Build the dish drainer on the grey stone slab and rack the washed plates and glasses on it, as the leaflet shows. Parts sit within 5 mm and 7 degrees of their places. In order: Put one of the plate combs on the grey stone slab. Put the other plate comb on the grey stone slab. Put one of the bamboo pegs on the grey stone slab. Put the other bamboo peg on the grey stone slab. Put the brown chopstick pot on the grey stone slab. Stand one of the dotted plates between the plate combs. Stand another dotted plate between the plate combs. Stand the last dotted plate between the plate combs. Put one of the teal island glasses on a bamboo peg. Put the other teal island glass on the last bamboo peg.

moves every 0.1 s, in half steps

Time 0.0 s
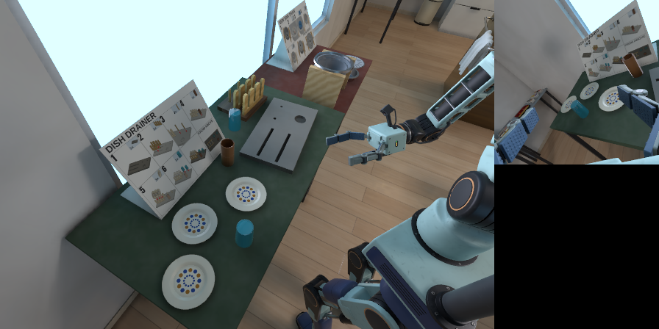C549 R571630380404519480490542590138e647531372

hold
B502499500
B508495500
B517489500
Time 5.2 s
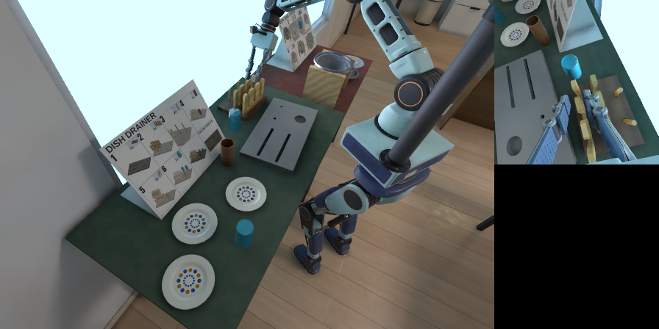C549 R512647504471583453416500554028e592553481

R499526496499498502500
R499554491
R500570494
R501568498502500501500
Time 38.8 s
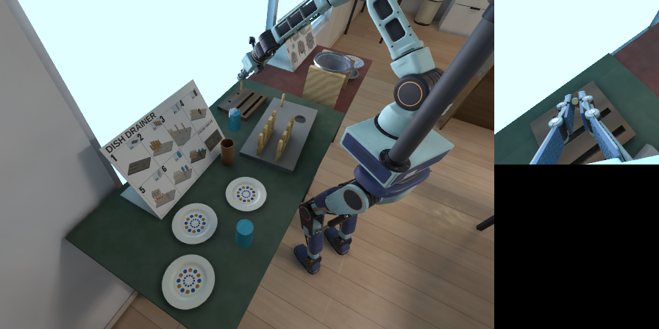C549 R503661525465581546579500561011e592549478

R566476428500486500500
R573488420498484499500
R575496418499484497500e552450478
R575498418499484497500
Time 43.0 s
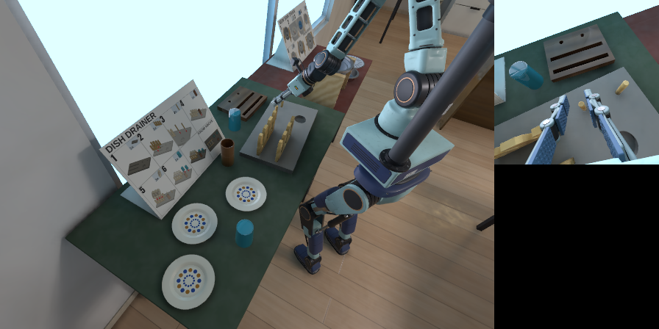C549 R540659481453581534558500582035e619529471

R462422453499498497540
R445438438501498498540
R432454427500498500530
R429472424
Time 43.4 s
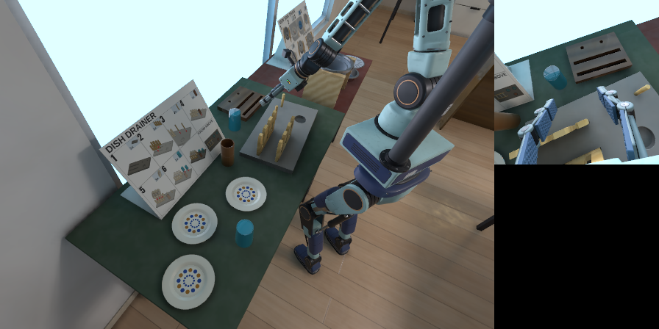C549 R529647468453582533557500582080e614518450

R428482422
R429492420498498499500
R429496420498496499500
R429498420
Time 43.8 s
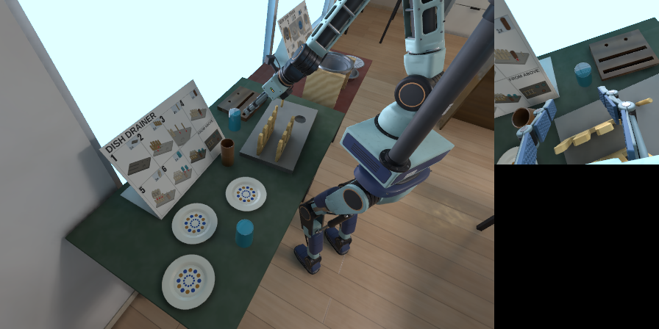C549 R514644450453583531556500583082e602520447

R427500417500498500500e432534506
R427502417500498500500
R427506419498496499500
R432518423
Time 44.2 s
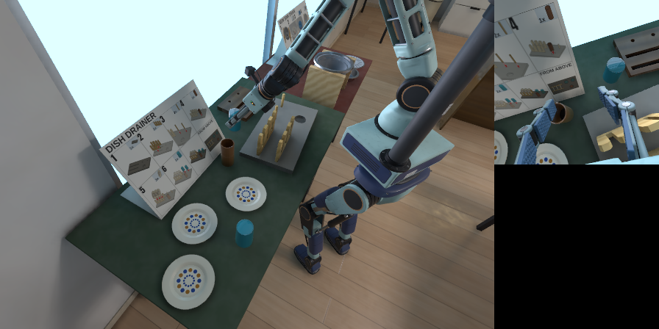C549 R498645432454583530555500584082e587529447

R439532432
R459542454
R479542476499498502500
R494524494
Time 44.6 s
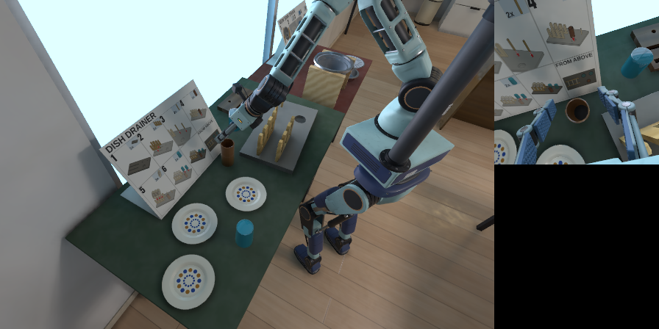C549 R489654421454584530554499584082e573538444

hold
hold
R500500500
R500504500
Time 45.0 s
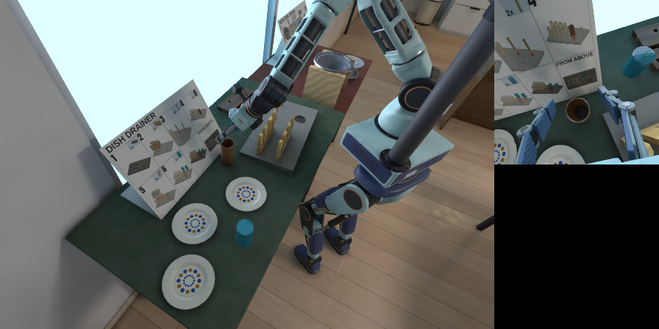C549 R489654421453583530554500584082e573539444

R503522492
R503542484
R502556488
R501558496
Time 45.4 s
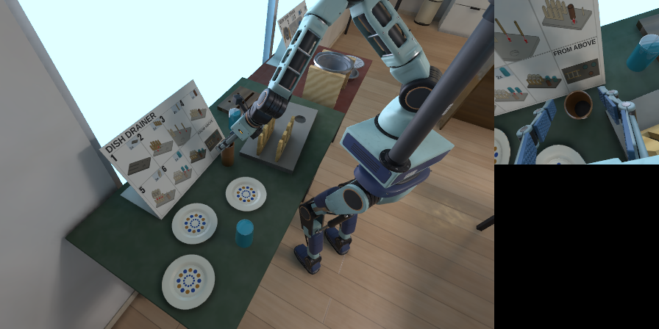C549 R489664419454583530554500584082e568543443

R502548501
R500536500
R500524500
R500516500
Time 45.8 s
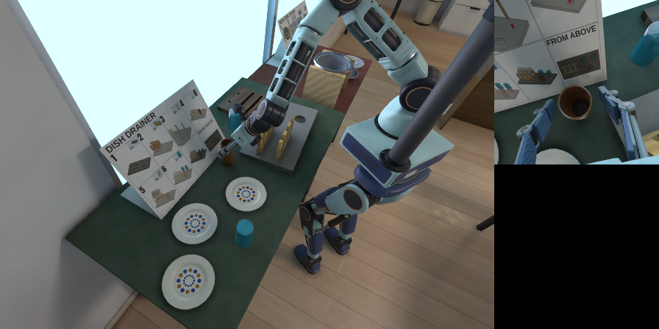C549 R489671419453583530554500584082e564549443

R500508500
hold
hold
R500500500500500500460
R500500500500500500460
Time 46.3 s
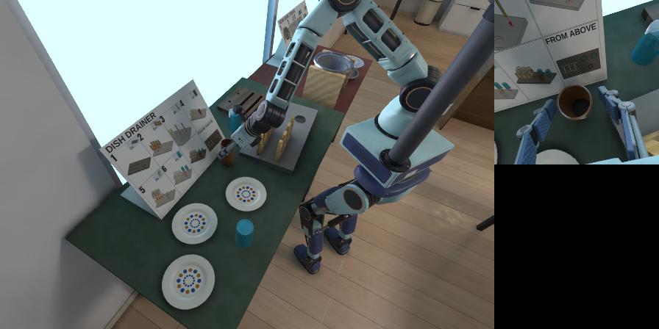C549 R489672419453583530554500584080e564550443

R500500500500500500460
R500500500500500500460
R500500500500500500460
R500500500500500500460
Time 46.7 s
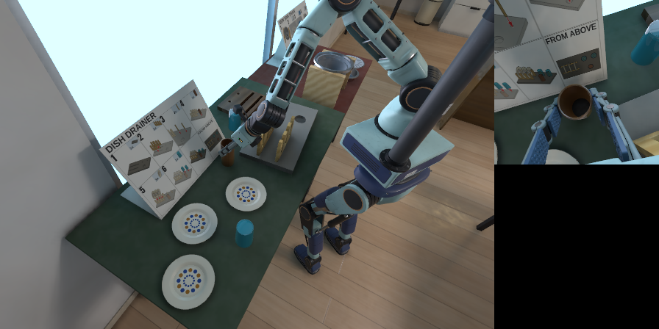C549 R489672419453583530554500584051e564549443

R500496500500500500490
R502476501500502500490
R503450503500504500490
R514424514500510500500e540452506
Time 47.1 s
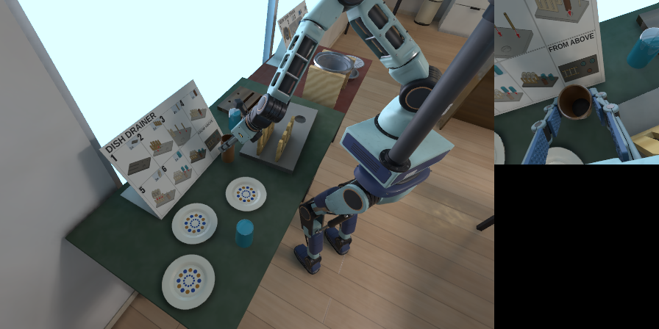C549 R490667419454583530555500584051e566546443

R526412528500516500500
R536414547500522500500
R546428563500526500500
R550440575502528501500
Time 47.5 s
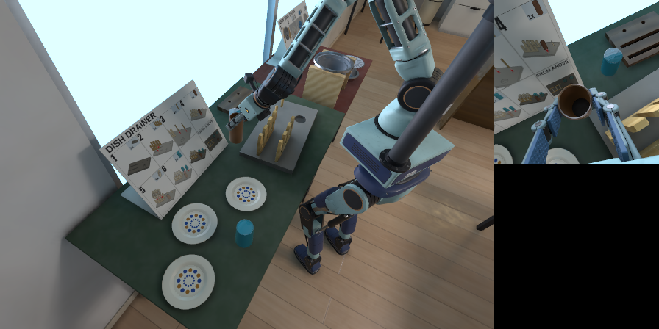C549 R497649429459583536567501574051e580533444

R554450583503530499500
R557458586501534498500
R560466589500534500500
R566470585500534500500e550474503
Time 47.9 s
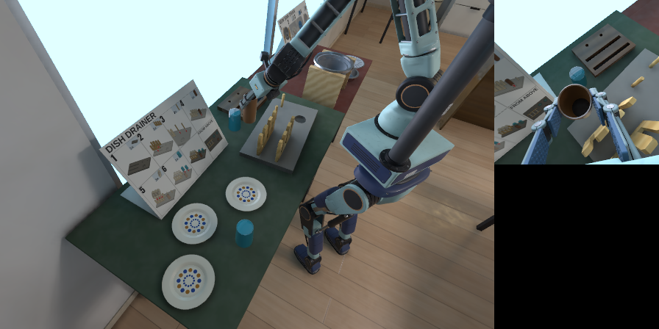C549 R511639450470583546584501554051e593524445

R569474580501536498500e549476500
R578476574503538499500e548476491
R585478566503538499500
R592482558501536498500
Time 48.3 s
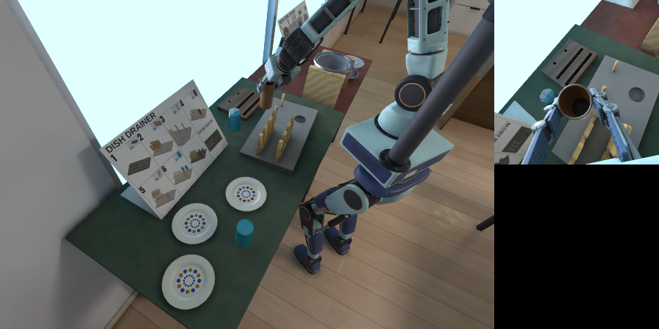C549 R529633465484583553596500529051e604518443

R598486552500536500500
R599496544500536500500
R603506539501536498500
R598520535501532498500
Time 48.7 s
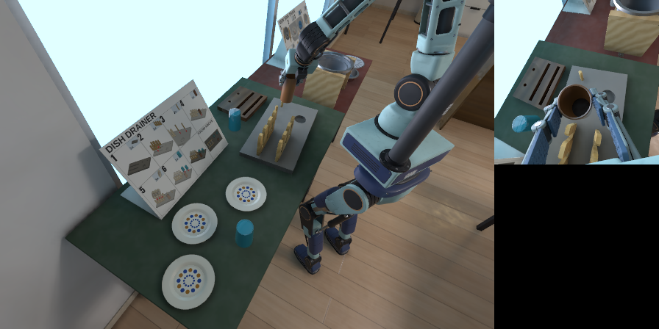C549 R551634475498583555600501503051e614513436

R594536533501530498500
R582556531500530500500
R567576528500528500500
R545588522500524500500e447542583
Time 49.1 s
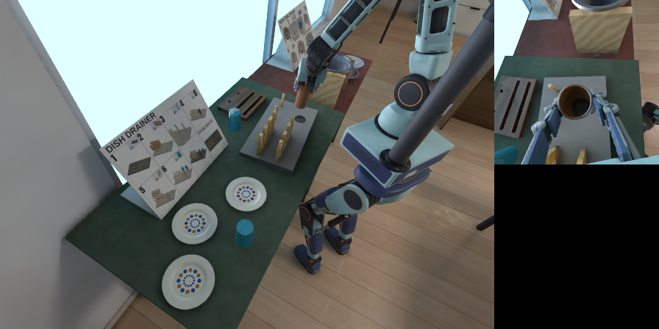C549 R568648482510583554598500481051e612515442

R525590513500518500500e440554585
R513574507500514500500
R504554501500508500500
R501528498
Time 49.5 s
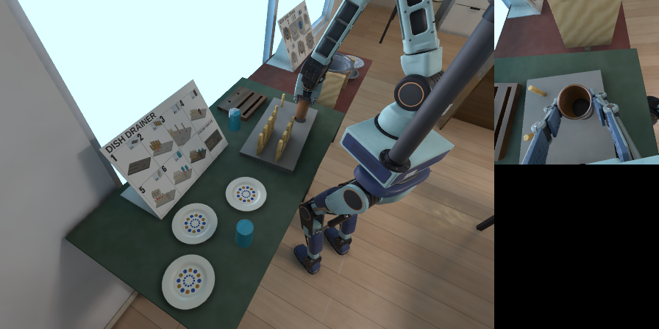C549 R570663483516583553596500472051e601526457

hold
hold
hold
R501506498
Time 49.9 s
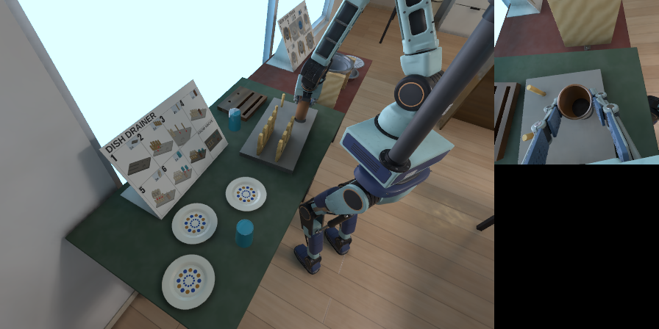C549 R570663483515583553596500472051e600526457

R503510497
R503512497499500497500
R503510499
R500510500
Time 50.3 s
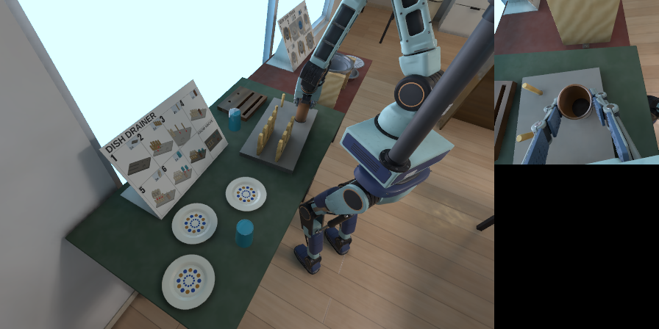C549 R571666483516583553596499472051e598528459

R500510500
R500514500
R500516500
R500516500
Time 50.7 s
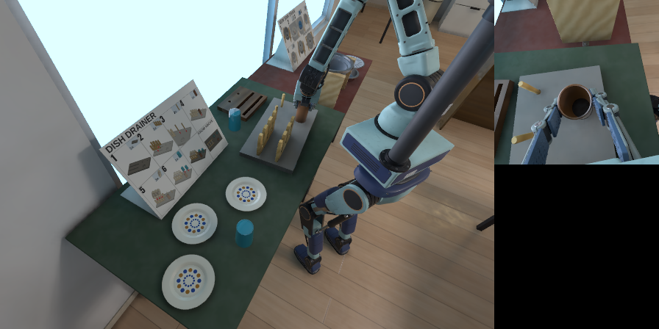C549 R571669483516583553596499472051e596531461

R500514500
R500508500
hold
R500504500
hold
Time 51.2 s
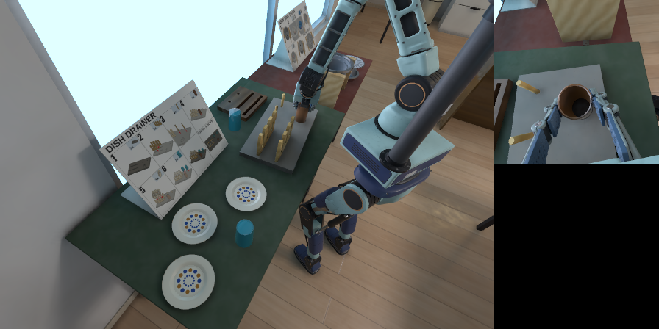C549 R571670483516583553596499472051e595532462

R500504500500500500523
hold
hold
hold
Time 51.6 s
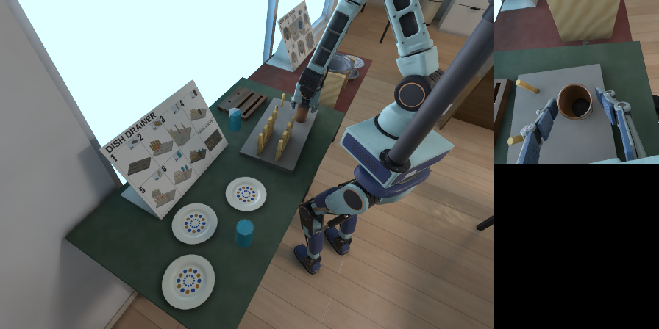C549 R571671483516583553596499472074e594533462

hold
hold
R499478497
R498452493
R498434489500496500500
